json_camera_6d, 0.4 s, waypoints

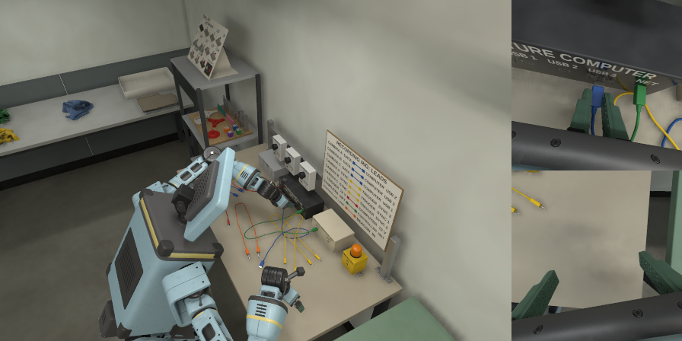R 123 466 1267, 30 58 76, 66 45 -60, 110. L 177 175 1784, 61 40 68, 44 55 -71, 15. Base. Camera 1310, -4 -78 -63
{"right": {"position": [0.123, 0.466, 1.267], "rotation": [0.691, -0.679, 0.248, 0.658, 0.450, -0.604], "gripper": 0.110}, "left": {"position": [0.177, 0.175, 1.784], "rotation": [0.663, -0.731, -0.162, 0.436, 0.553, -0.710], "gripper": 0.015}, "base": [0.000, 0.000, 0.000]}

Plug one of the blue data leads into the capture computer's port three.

{"right": {"position": [0.123, 0.467, 1.267], "rotation": [0.691, -0.679, 0.248, 0.658, 0.449, -0.604], "gripper": 0.110}, "left": {"position": [0.194, 0.171, 1.792], "rotation": [0.647, -0.742, -0.176, 0.435, 0.549, -0.714], "gripper": 0.000}, "base": [0.000, 0.000, 0.000]}
